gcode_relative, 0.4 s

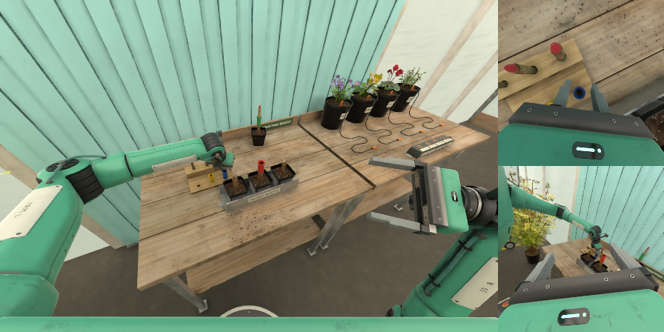R 358 -258 352, 34 94 -7, 88 -30 37, 110. L 707 111 70, 41 -9 -91, -22 -98 0, 40. Camera 137 -1 623, 72 0 -69, 0 -100 0

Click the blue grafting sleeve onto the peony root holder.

T2 G91 G1 X-0.9 Y0.4 Z-24.1 A0.0 B0.0 C0.0 S39.5
